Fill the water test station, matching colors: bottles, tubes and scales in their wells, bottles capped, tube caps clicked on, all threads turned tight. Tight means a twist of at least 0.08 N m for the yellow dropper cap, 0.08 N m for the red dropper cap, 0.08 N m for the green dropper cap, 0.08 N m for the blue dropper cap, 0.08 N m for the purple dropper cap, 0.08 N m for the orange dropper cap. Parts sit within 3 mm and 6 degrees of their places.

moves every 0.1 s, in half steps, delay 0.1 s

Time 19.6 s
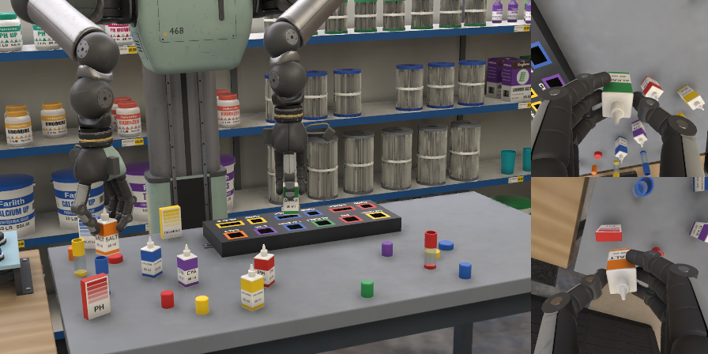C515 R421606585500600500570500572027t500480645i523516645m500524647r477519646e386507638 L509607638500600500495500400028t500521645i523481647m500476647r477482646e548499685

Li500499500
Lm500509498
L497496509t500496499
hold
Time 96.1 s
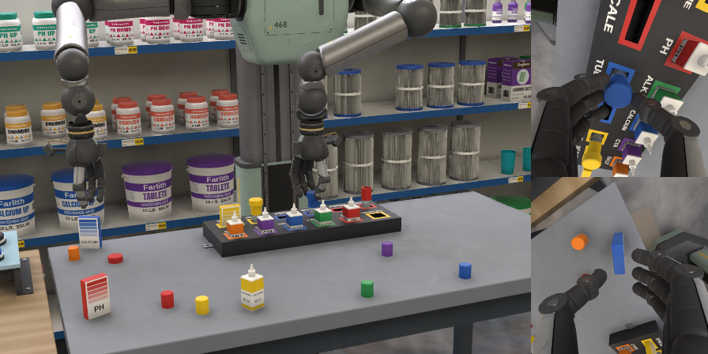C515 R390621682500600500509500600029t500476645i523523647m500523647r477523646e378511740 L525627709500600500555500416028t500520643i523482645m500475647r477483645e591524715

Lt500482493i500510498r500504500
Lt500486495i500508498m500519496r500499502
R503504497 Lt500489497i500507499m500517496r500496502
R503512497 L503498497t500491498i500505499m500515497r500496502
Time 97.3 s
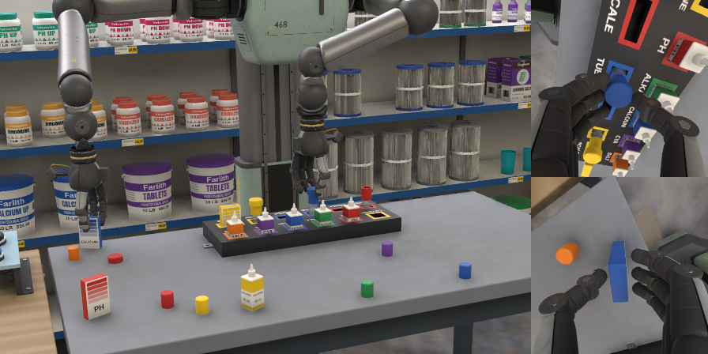C515 R390636682500600500509500600027t500477645i523521647m500521647r477522646e381513732 L525625708500600500555500416030t500523645i523480646m500476647r477481646e592523715

Rt500505500i500495500m500495500r500495500 Lt500492498i500503499m500508498
Rt500505500i500495500m500495500r500495500 Lr500502500
Rt500505500i500495500m500495500r500495500 Lm500509498
Rt500499500i500495500m500499500r500495500 Lt500494498
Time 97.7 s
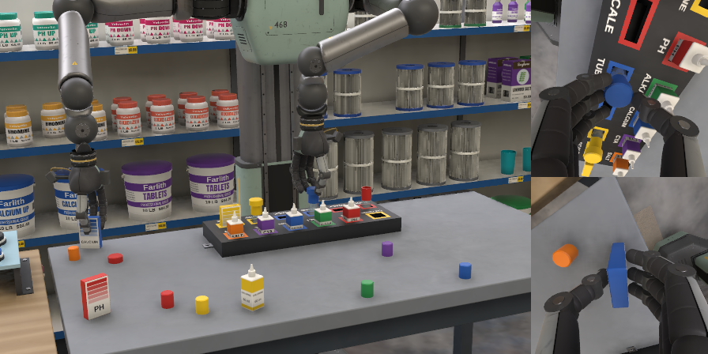C515 R390637682500600500509500600016t500482645i523516647m500516647r477516647e381513731 L525624709500600500555500416029t500522645i523482645m500476647r477482646e592523715

Rt500509496i500496498m500496498r500496498 Lt500495499m500508498
Rt500526487i500487495m500487495r500488495 Lt500496499i500500501m500507498r500499500
Rt500539474i500480490m500479490r500481490 Lt500497499
Rt500541472i500477489m500477489r500478489 Lt500498499i500499500r500498500
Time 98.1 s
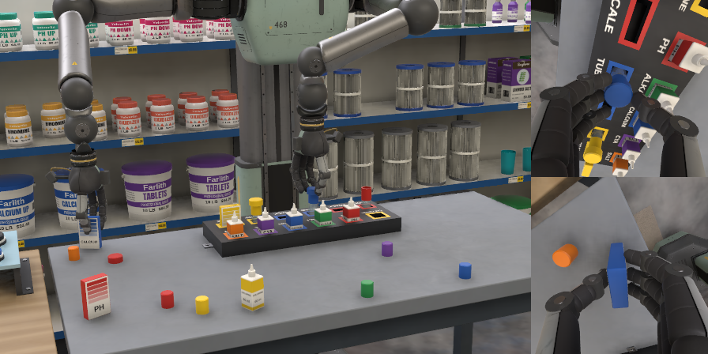C515 R390637682500600500509500600012t500484644i523514647m500514646r477514646e381513731 L525624709500600500555500416029t500522645i523482646m500476647r477483646e592523715

Ri500476488m500476488r500477488 Li500499500m500506498
Rt500538473 Lt500498500m500506499
Lt500496499m500507498
R503500499 Lt500493498i500502500m500508498r500502500
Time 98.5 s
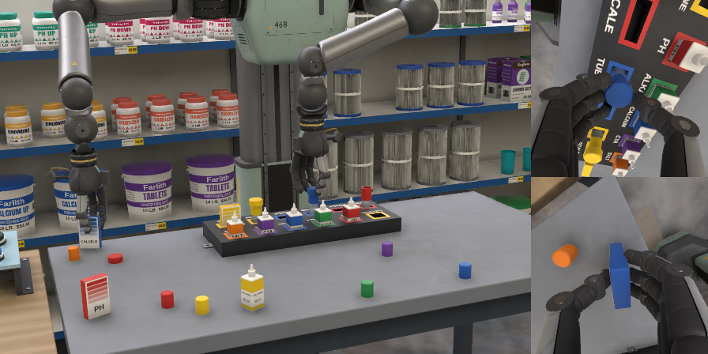C515 R390637682500600500509500600011t500485643i523514647m500514646r477514646e381513731 L525624709500600500555500416030t500524645i523482646m500477647r477482646e592523715

R503488499 L501510496t500492498
R503472497 L501514496t500493498
R503448499 L503514499
R503424499e481492568 L503512499t500496499i500500499m500505499r500499500
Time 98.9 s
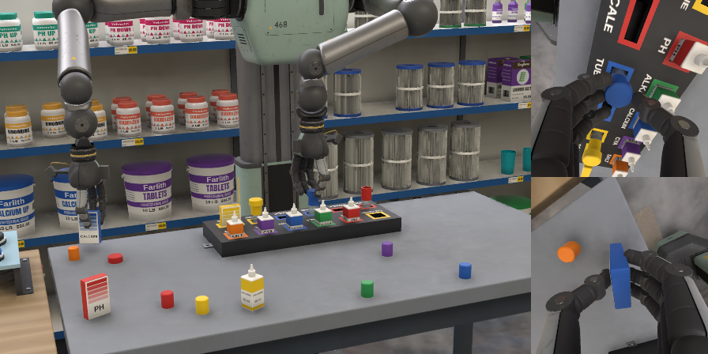C515 R390630682500600500509500600011t500485643i523514647m500514646r477514646e379512735 L525626708500600500555500416029t500523645i523483646m500476647r477483646e591524715

R515400501e481496574 Lt500499500i500499500m500502500
R534394505e485498569 L502506501t500501500m500499500r500499500
R572420512502496501500 Lr500499500
R609456516502490501500 Lt500501500i500499500r500499500
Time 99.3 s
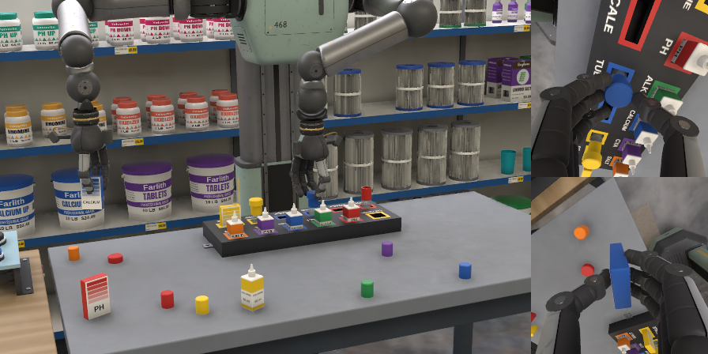C515 R395611683500600499509501600011t500485643i523514647m500514646r477514646e377511744 L525627709500600500555500416031t500524645i523482646m500475647r477483646e591524715

R627484518502486501500 Lt500501500i500498500m500499500r500498500
R633498520503486499500 Lt500504500i500496500m500497500r500496500
R633502520501486498500t500538474r500476488 L501504496t500508499i500491500m500493499r500491500
R634502523501484498500 L501500498t500508500i500489501r500489501
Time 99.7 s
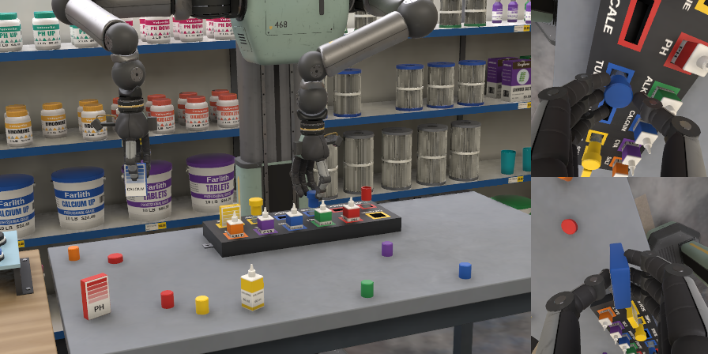C515 R422607688500600500499500600011t500485643i523514647m500514646r477514646e379511737 L525627709500600500555500416035t500526645i523480646m500473647r477480646e591524715

R634502523501484498500 L501488498t500505500m500496500
R632502522500486500500 L504476495500498500500t500499500i500499500m500504500r500499500
R634502523500486500500 L518464479500490500500t500497500i500502500m500505500
R630502521503486499500e570502401 L534460457500480500500r500502500
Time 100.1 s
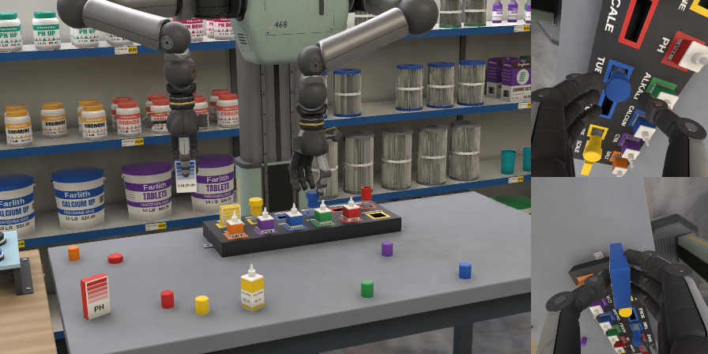C515 R451607694500600499487501599011t500485643i523514647m500514646r477514646e387512717 L525623708500600500556500417043t500531645i523472647m500470647r477472647e592522715

R634502523503484499500e589496395 L552470429502458501500i500501500
R634502523501484498500e614480395 L569488403502436501500
R634504523500486500500e634470400 L577500393500426500500e518496502
R630504521500486500500e650466414 L579504392500424500500
